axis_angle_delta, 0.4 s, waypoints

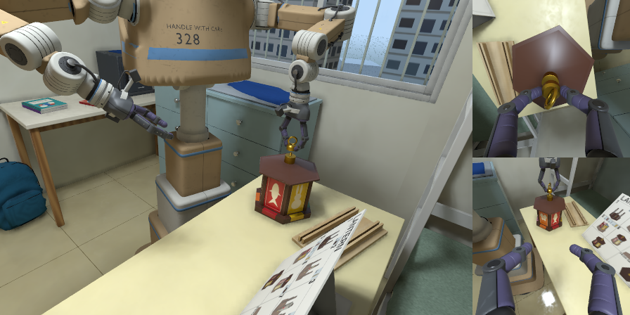R 293 -223 337, 17 80 -57, 98 -21 0, 62, tips 0 -40 146, 0 39 147. L 363 179 243, 1 2 -100, -100 -2 -1, 25, tips 0 21 145, 0 -21 146. Base. Camera 914 -453 597, -72 53 -45, 56 82 7

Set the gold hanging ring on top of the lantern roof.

right position: 0.0 0.0 0.0; rotation: -1.00 -0.02 -0.01 0.1; gripper: 6.3; thumb: 0.0 0.0 0.0; index: 0.0 0.1 0.0
left position: 0.3 0.1 -0.8; rotation: -0.06 0.02 -1.00 4.2; gripper: 1.1; thumb: 0.0 -1.0 -0.3; index: 0.0 1.5 -0.5
base: 0.0 0.0 0.0
